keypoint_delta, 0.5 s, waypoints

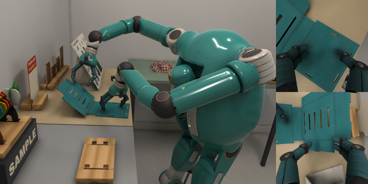R -257 422 1165, -23 90 -36, -97 -24 2, 54, tips 0 -36 146, 12 35 146, -12 37 146. L -91 506 1083, -25 90 37, 88 6 47, 79, tips 0 49 145, 12 -47 147, -12 -47 147. Base. Camera 528, 3 37 93, 100 -7 0

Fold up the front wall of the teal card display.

R579482497438492503481480502t500500499i500500500m500477495 L500517502505503498496501493t500504501i500500500m500499501 B500500500
